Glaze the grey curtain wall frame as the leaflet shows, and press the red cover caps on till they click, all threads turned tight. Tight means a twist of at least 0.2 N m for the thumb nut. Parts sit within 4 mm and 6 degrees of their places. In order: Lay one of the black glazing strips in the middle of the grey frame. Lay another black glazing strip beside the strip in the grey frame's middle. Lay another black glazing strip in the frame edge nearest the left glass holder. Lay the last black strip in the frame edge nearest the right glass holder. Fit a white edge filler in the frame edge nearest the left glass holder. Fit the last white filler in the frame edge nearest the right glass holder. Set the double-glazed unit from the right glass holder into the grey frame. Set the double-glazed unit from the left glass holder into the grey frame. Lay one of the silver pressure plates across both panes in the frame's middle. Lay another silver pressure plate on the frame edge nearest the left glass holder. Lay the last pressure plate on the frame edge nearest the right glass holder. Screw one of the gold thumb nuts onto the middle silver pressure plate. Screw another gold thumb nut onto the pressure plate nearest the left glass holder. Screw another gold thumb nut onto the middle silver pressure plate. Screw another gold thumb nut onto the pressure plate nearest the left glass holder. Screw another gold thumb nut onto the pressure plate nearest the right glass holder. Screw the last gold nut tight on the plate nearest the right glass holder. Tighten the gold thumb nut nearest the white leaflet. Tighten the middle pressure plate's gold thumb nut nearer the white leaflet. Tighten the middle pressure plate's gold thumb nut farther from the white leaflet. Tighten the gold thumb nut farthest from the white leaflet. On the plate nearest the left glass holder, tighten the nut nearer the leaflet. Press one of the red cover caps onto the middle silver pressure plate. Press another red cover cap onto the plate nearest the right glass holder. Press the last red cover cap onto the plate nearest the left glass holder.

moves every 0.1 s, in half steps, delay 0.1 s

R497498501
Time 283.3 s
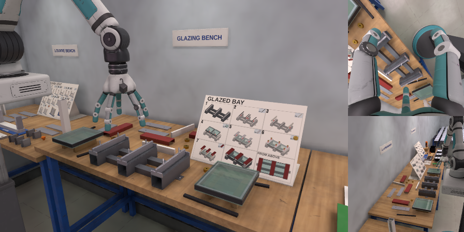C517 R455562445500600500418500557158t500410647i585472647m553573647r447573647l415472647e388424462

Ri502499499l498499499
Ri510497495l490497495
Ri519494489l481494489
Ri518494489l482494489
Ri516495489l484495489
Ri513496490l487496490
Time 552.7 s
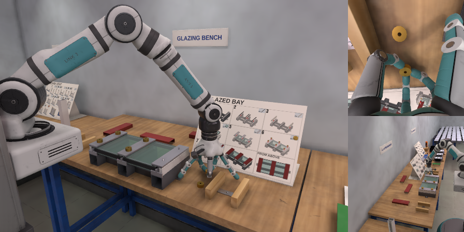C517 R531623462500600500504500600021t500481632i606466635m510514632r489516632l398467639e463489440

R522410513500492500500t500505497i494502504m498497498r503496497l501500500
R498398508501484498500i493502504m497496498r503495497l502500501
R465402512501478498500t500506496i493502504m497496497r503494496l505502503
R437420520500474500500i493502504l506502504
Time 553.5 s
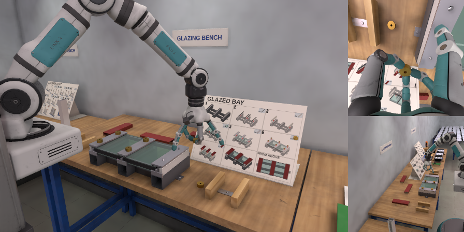C517 R516595471500600500477500597020t500482632i590471644m510514632r489515632l406470644e445469440

R428506524500488500500t500505497r502496498l502501501
R449510517501494503500m499498499l502501501
R474508507501498503500t500504497
Rl502501501
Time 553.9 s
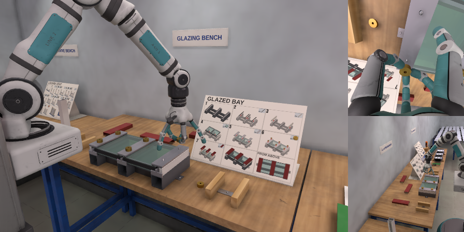C517 R502597476500600500470500595020t500481632i589471645m510514632r489516632l409470644e437464441

R499498497
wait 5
R499498497
hold
hold
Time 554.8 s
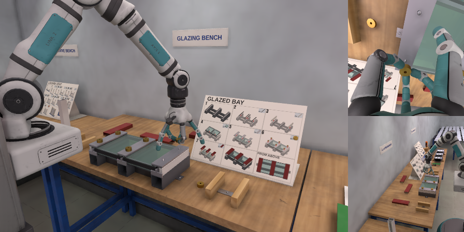C517 R502597476500600500470500595020t500481632i589471645m510514632r489516633l410471645e437464442

hold
R498500499
R498506499
R498508499
R499508497
R499508497
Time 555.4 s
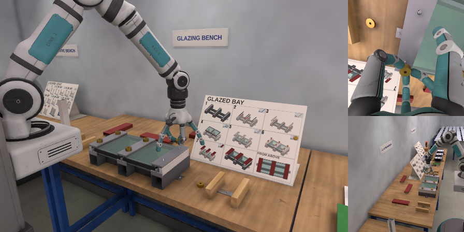C517 R502599476500600500470500595020t500481632i589471645m510514632r489516633l410471645e438465442

R499510497
R498508499
R498508499
R498508499
